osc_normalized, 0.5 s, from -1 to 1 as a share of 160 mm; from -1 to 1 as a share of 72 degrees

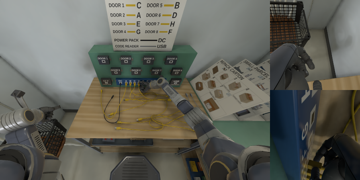R 696 -25 80, 50 87 -3, -3 -2 -100, 2, tips 15 35 106, 18 58 110, 7 45 63, -10 43 56, -22 41 51. L 388 471 174, 72 -22 -66, 9 -91 41, 14, tips 17 -26 107, 17 -67 108, 6 -44 74, -10 -40 66, -21 -39 60. Base. Head 0 48. Camera 112 1 646, 67 0 -74, 1 -100 0

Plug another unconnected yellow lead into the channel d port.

[-0.005, 0.001, 0.000, 0.000, 0.000, 0.000, 0.65, -0.013, -0.155, 0.058, -0.029, 0.171, 0.060, 0.000, -0.010, 0.050, 0.002, -0.016, 0.037, 0.001, -0.007, 0.042, 0.000, 0.000, 0.000, 0.000, 0.000, 0.000, 0.71, 0.000, 0.000, 0.000, 0.000, 0.000, 0.000, 0.000, 0.000, 0.000, 0.000, 0.000, 0.000, 0.000, 0.000, 0.000, 0.000, 0.000, 0.000, 0.000, 0.000]
